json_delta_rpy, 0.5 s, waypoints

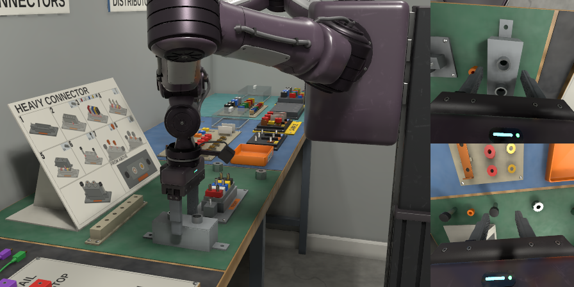R 522 -277 132, 0 0 -100, -100 0 0, 47. L 346 215 47, 0 0 -100, 4 100 0, 71. Base. Camera 11 1108 464, 28 -92 -26, -96 -29 0

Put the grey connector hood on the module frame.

{"right": {"position": {"x": -0.3, "y": 0.4, "z": 0.4}}, "left": {"position": {"x": -0.1, "y": 0.2, "z": -10.9}, "rotation": {"roll": -0.1, "pitch": 0.0, "yaw": 0.0}}}
